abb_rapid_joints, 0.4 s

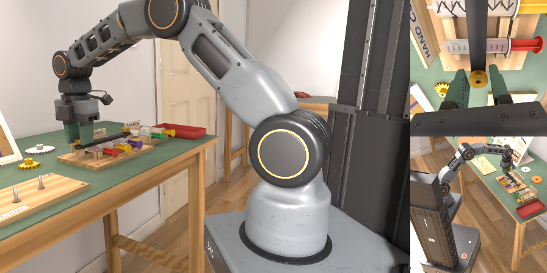R joints 47 39 74 0 67 -102, 434 -403 69, 0 0 -100, -82 58 0, 33. Torso joints 368. Base. Camera 325 390 259, -28 -93 -24, -96 28 1
MoveAbsJ [47.1,39.0,73.6,0.0,67.4,-102.0], vmax, fine, tool0;
g_MoveTo 33.3;
Set_torso [368.3];
Set_base [0.0,0.0,0.0];

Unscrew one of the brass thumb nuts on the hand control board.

MoveAbsJ [47.1,39.0,73.6,0.0,67.3,-51.9], vmax, fine, tool0;
Set_base [0.1,0.0,0.0];
